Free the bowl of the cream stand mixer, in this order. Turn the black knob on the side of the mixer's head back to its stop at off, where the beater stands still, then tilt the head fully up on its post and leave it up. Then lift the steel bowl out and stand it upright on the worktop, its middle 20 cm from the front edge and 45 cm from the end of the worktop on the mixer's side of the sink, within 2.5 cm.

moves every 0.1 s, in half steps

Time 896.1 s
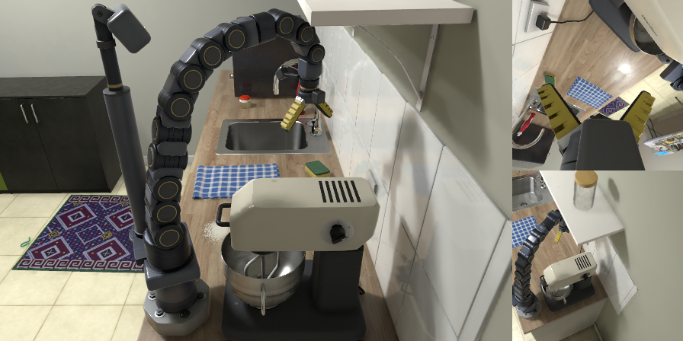C530 R532589465502600504416504447088e491533441

hold
hold
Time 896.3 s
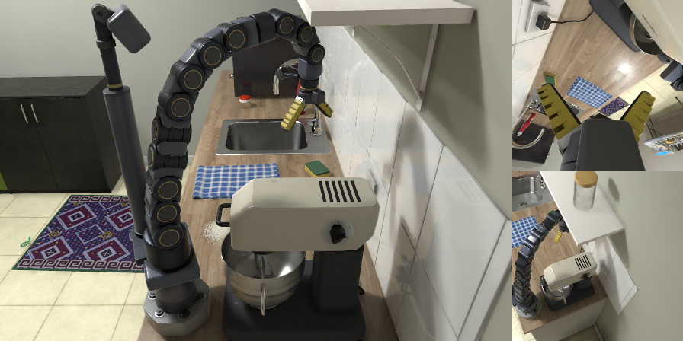C530 R532589465502600504416504447088e491533441

hold
hold
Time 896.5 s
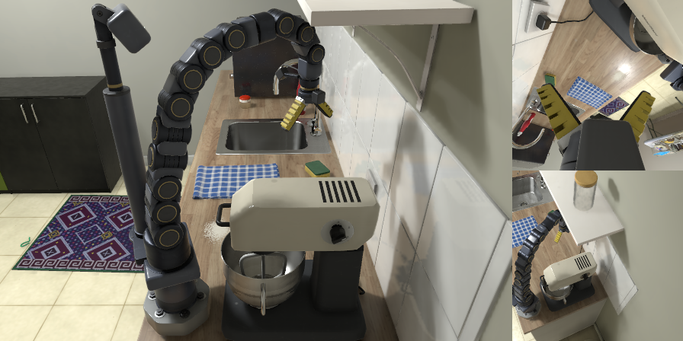C530 R532589465502600504416504447088e491533441

hold
hold
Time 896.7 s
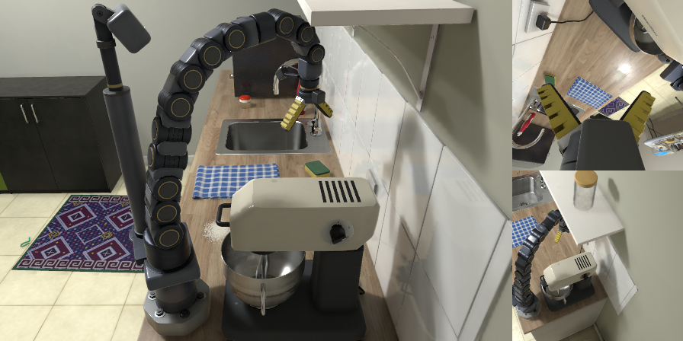C530 R532589465502600504416503447088e491533441

hold
hold
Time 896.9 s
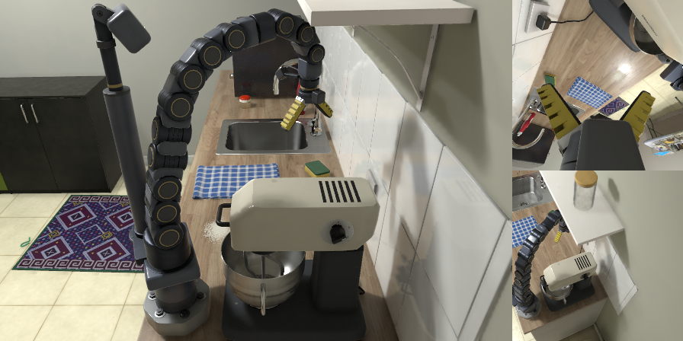C530 R532589465502600504416503447088e491533441

hold
hold
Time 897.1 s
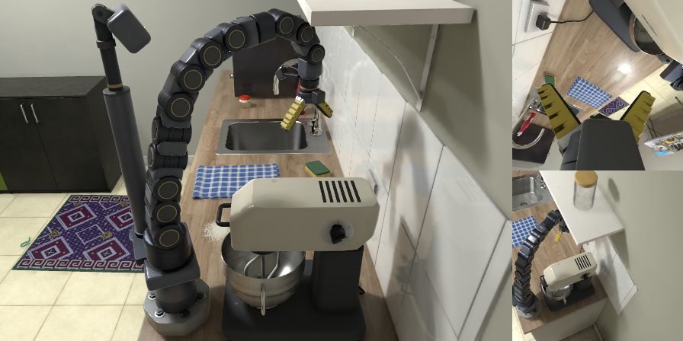C530 R532589465502600504416503447088e491533441

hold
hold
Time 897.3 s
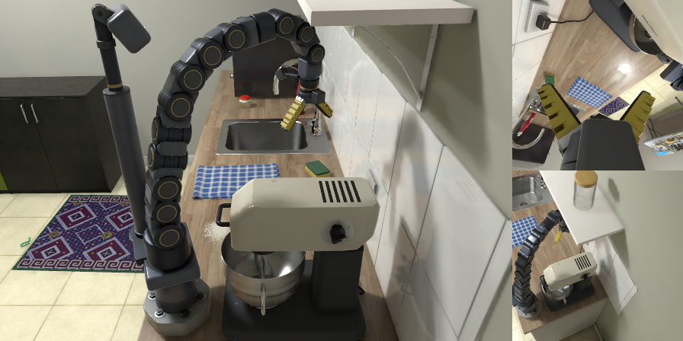C530 R532589465502600504416503447088e491533441

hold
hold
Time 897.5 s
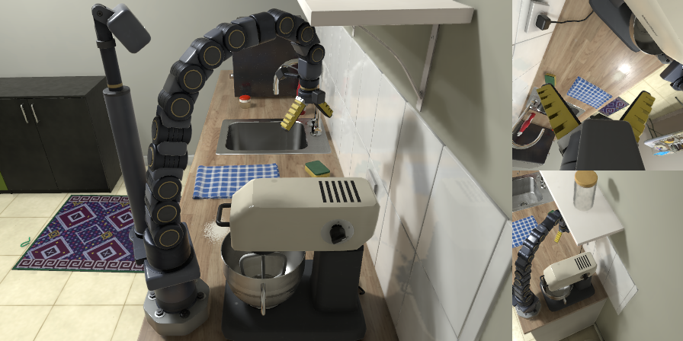C530 R532589465502600504416503447088e491533441

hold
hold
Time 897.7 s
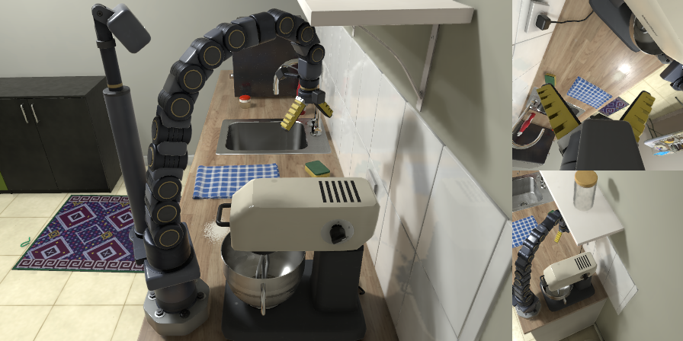C530 R532589465502600504416503447088e491533441

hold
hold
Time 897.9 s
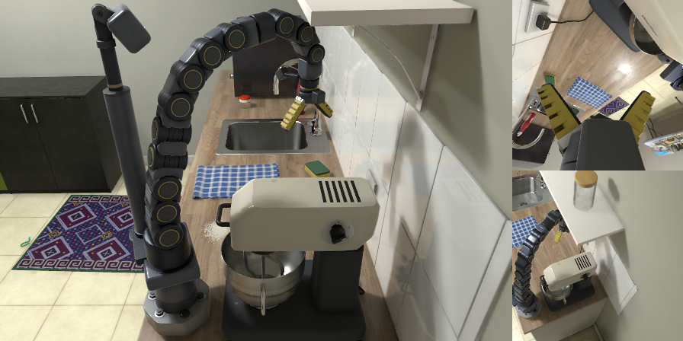C530 R532589465502600504416503447088e491533441

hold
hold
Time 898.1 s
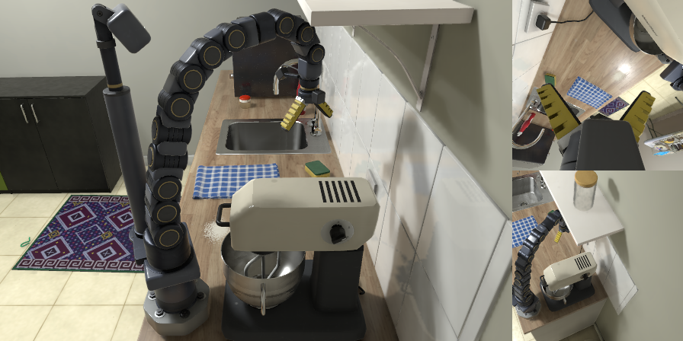C530 R532589465502600504416503447088e491533441

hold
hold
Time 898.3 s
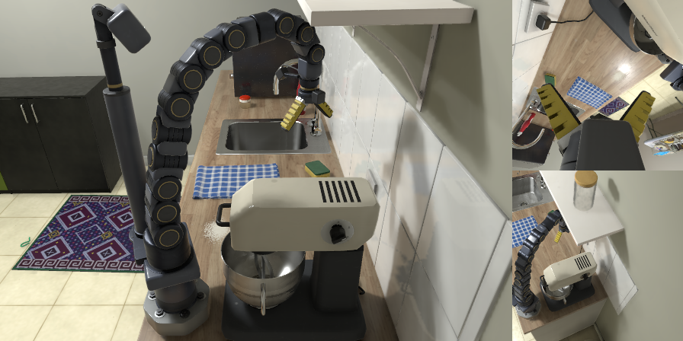C530 R532589465502600504416503447088e491533441

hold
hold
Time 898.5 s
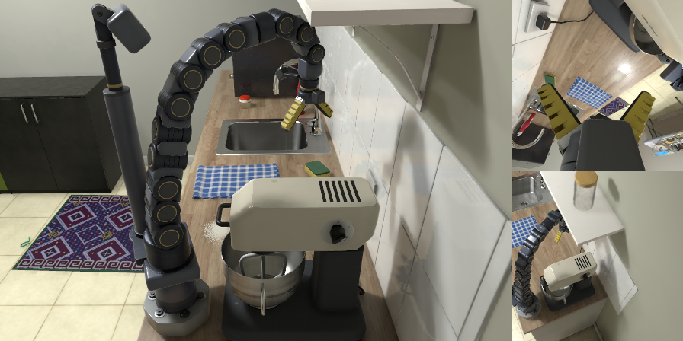C530 R532589465502600504416503447088e491533441

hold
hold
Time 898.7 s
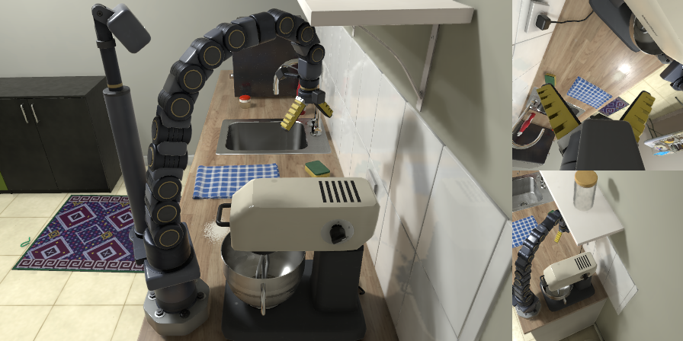C530 R532589465502600504416503447088e491533441

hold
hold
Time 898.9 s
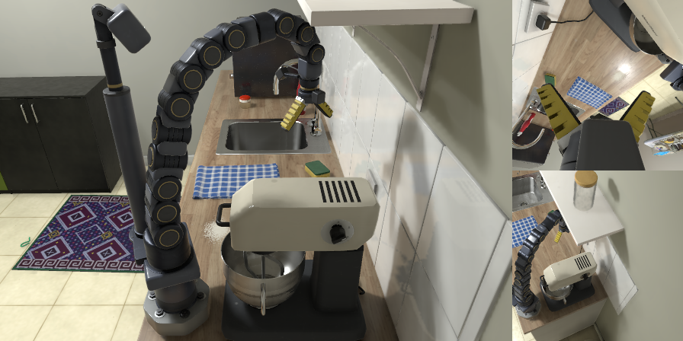C530 R532589465502600504416503447088e491533441

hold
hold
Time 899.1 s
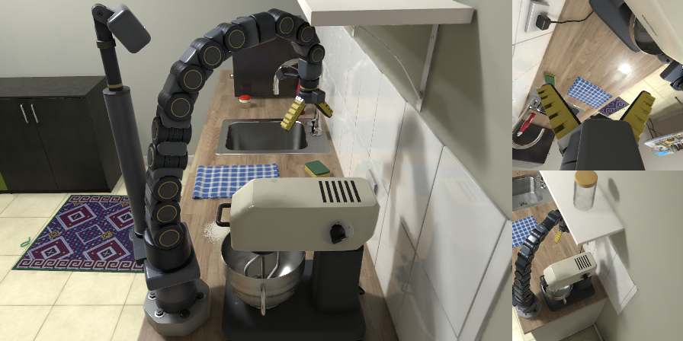C530 R532589465502600504416503447088e491533441

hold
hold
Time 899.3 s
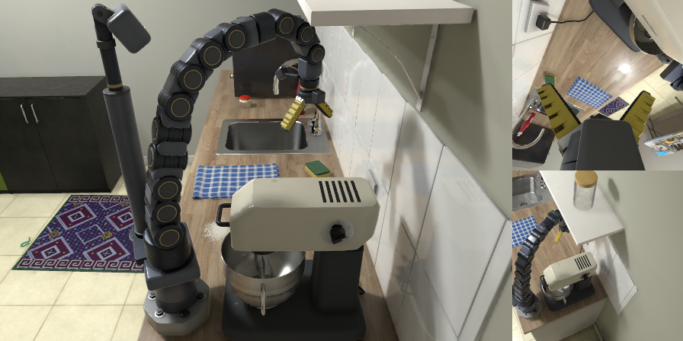C530 R532589465502600504416503447088e491533441

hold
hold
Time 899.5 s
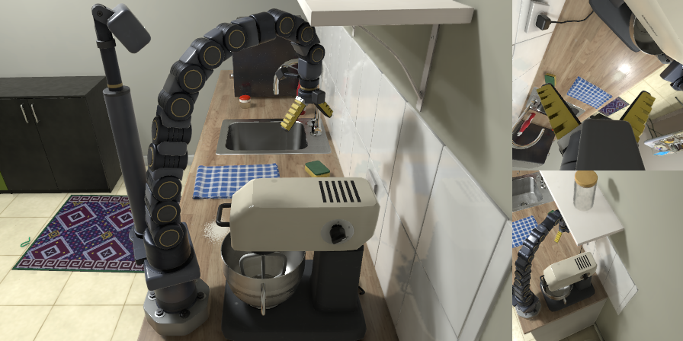C530 R532589465502600504416503447088e491533441

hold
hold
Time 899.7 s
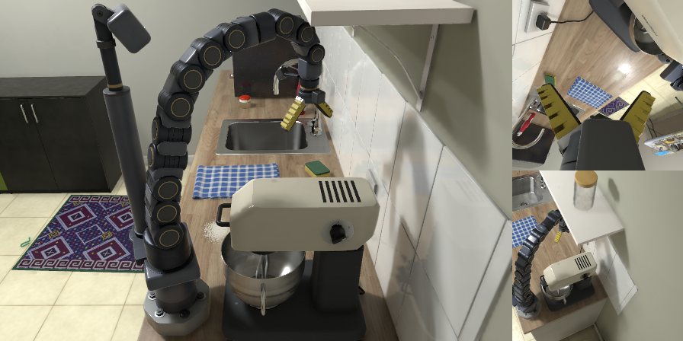C530 R532589465502600504416503447088e491533441

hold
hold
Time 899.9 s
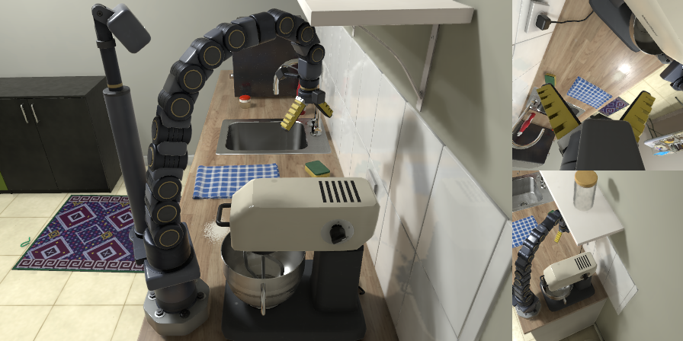C530 R532589465502600504416503447088e491533441

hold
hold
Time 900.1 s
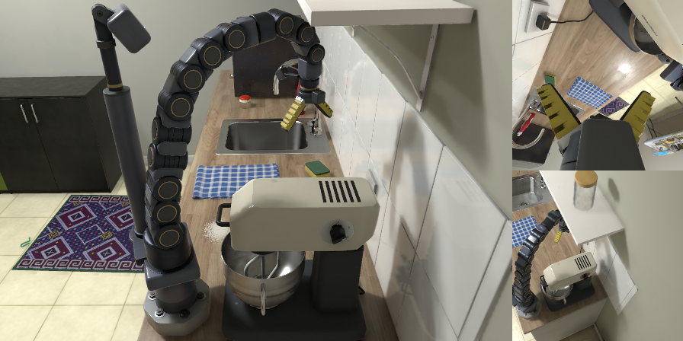C530 R532589465502600504416503447088e491533441

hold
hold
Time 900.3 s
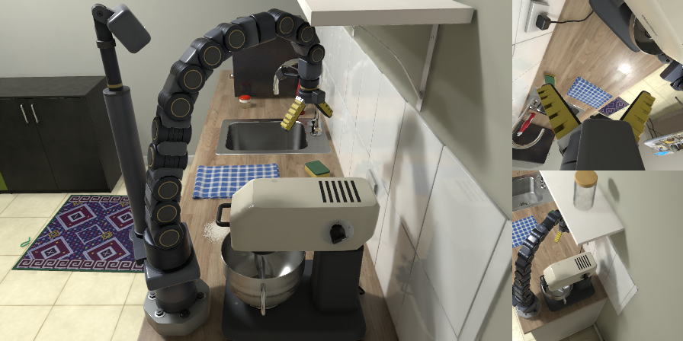C530 R532589465502600504416503447088e491533441

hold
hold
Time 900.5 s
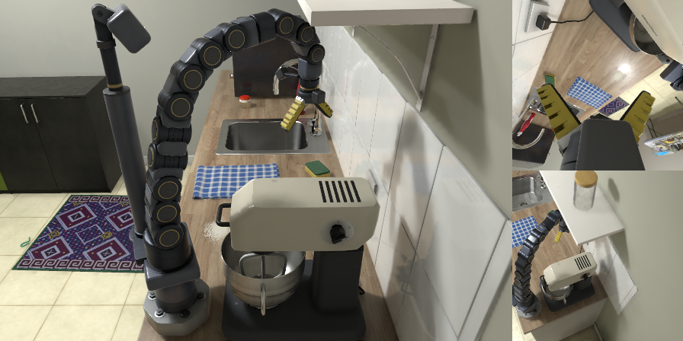C530 R532589465502600504416503447088e491533441

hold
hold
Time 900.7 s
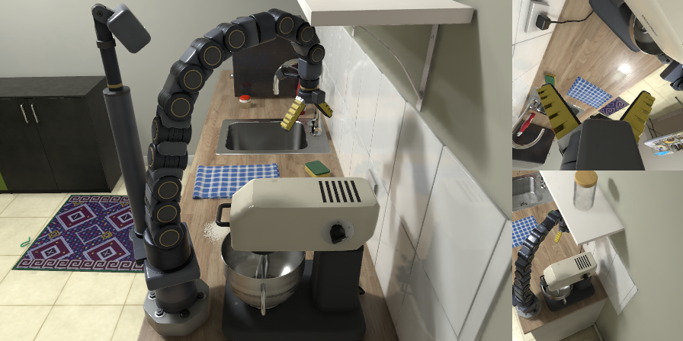C530 R532589465502600504416503447088e491533441

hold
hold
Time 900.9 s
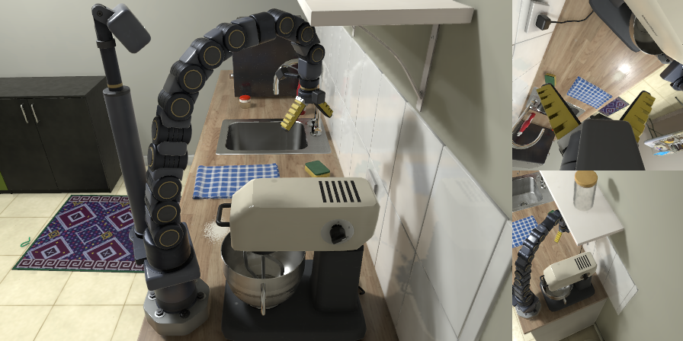C530 R532589465502600504416503447088e491533441

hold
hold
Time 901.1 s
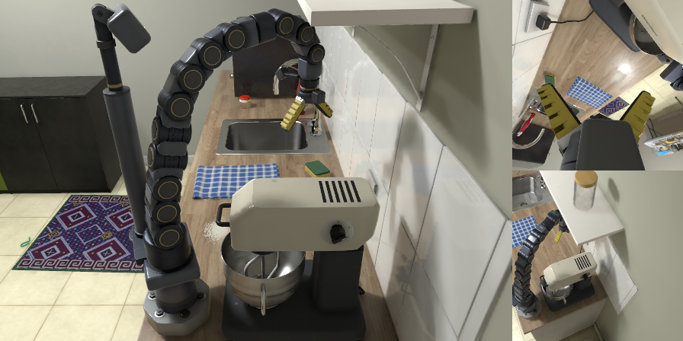C530 R532589465502600504416503447088e491533441

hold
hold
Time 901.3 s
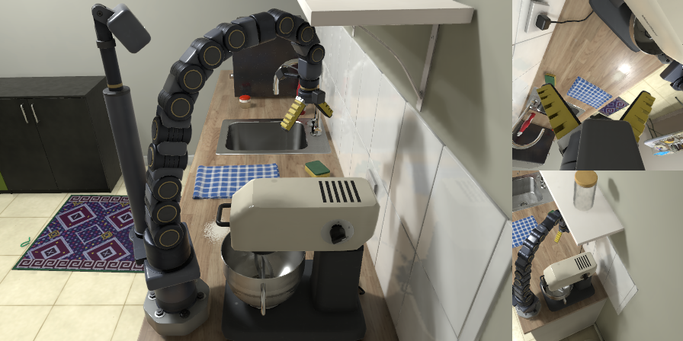C530 R532589465502600504416503447088e491533441

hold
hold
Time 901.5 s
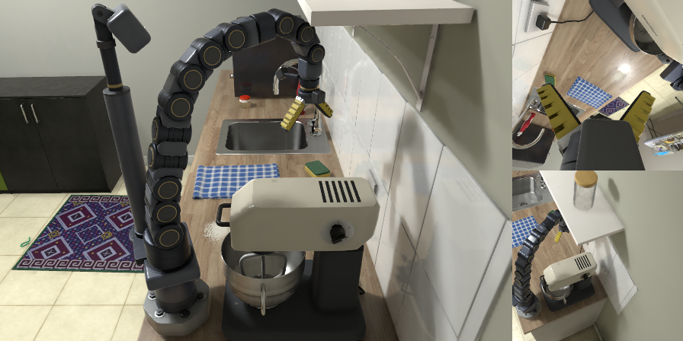C530 R532589465502600504416503447088e491533441

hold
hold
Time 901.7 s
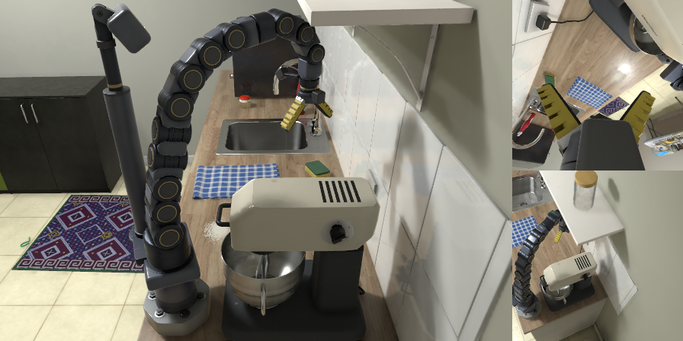C530 R532589465502600504416503447088e491533441

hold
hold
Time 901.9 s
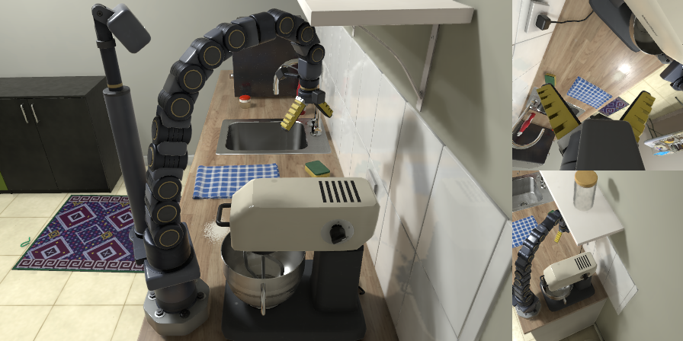C530 R532589465502600504416503447088e491533441

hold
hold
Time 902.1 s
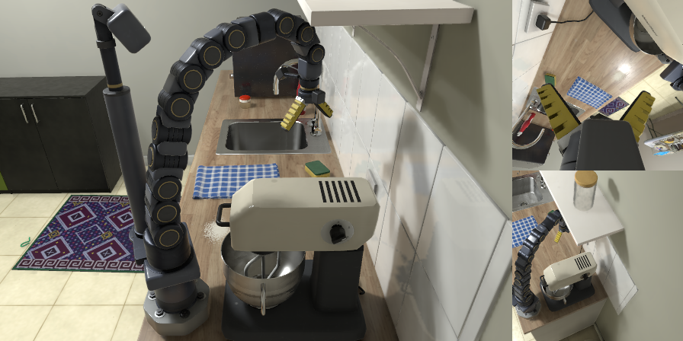C530 R532589465502600504416503447088e491533441

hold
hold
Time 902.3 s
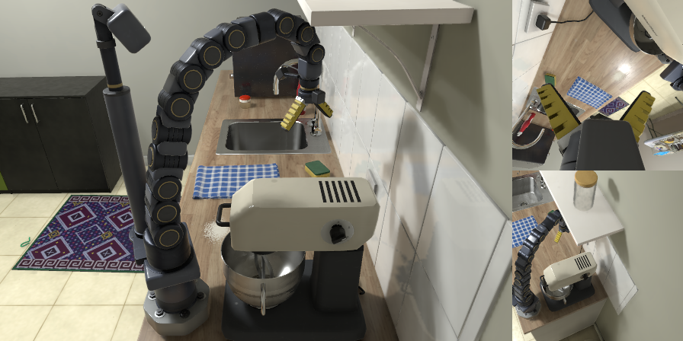C530 R532589465502600504416503447088e491533441

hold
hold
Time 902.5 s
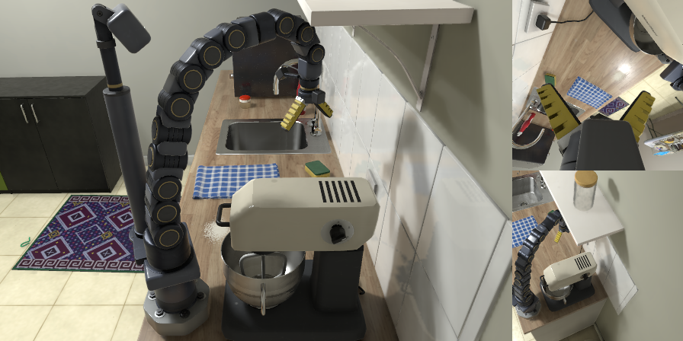C530 R532589465502600504416503447088e491533441

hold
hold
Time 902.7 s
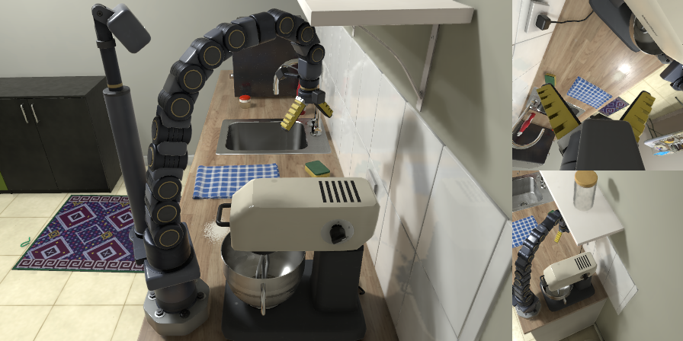C530 R532589465502600504416503447088e491533441

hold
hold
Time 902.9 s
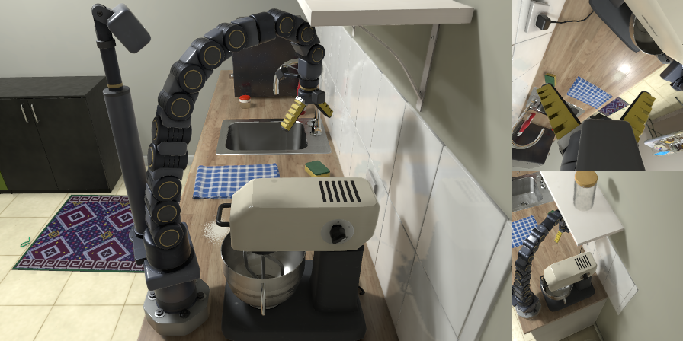C530 R532589465502600504416503447088e491533441

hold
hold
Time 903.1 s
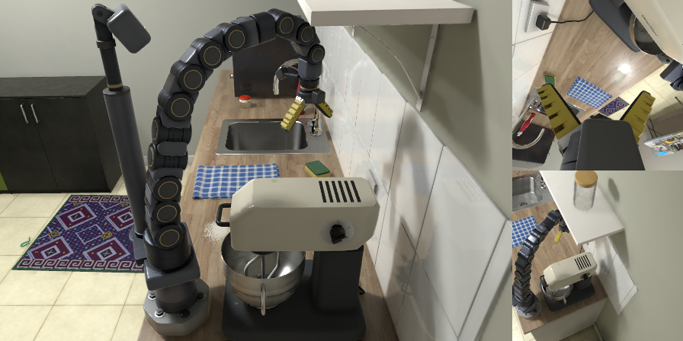C530 R532589465502600504416503447088e491533441

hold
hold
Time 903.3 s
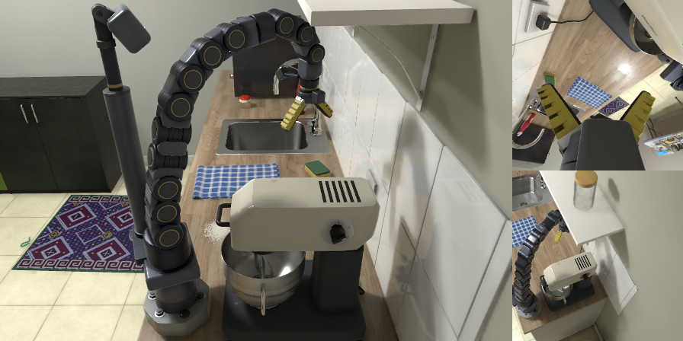C530 R532589465502600504416503447088e491533441

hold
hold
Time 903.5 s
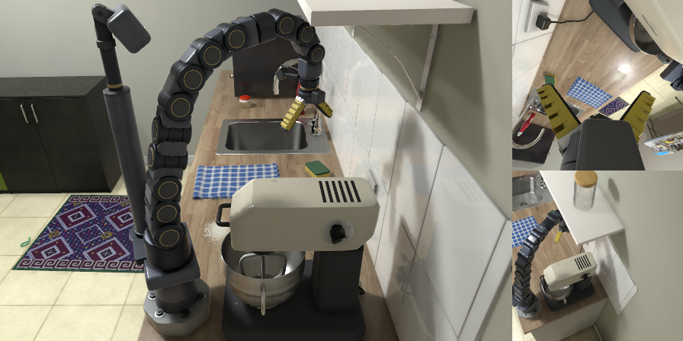C530 R532589465502600504416503447088e491533441

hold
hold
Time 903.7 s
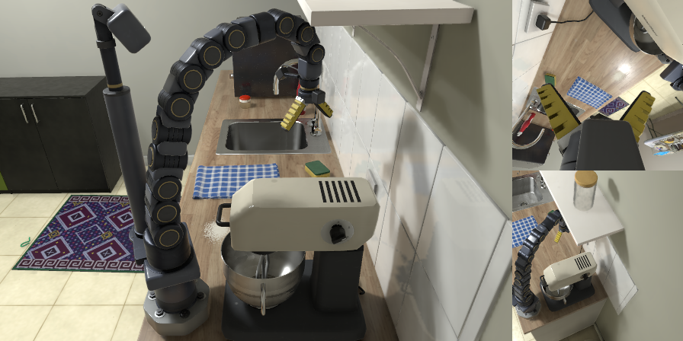C530 R532589465502600504416503447088e491533441

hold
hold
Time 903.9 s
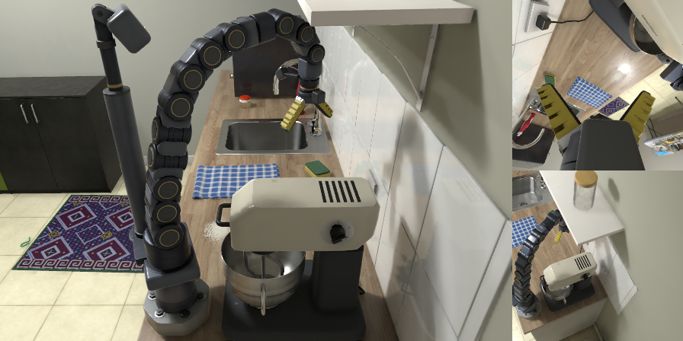C530 R532589465502600504416503447088e491533441

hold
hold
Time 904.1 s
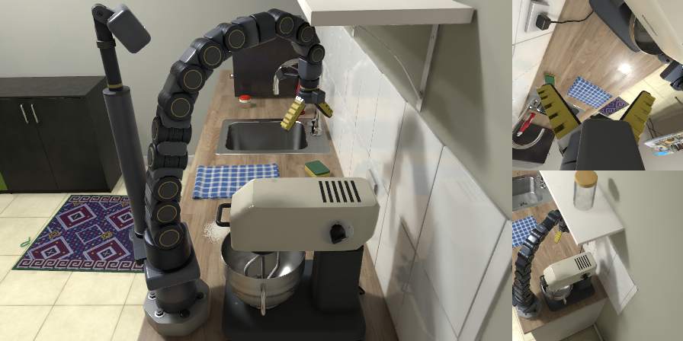C530 R532589465502600504416503447088e491533441

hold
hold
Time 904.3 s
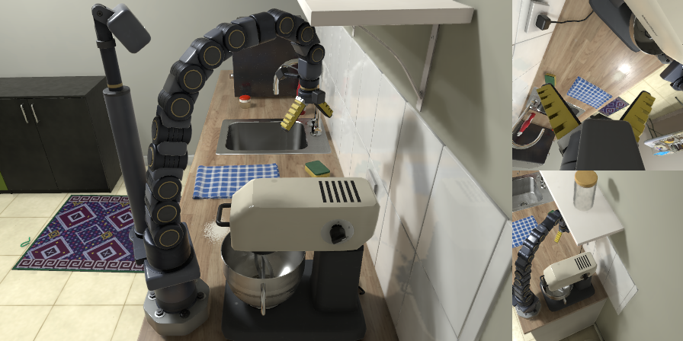C530 R532589465502600504416503447088e491533441

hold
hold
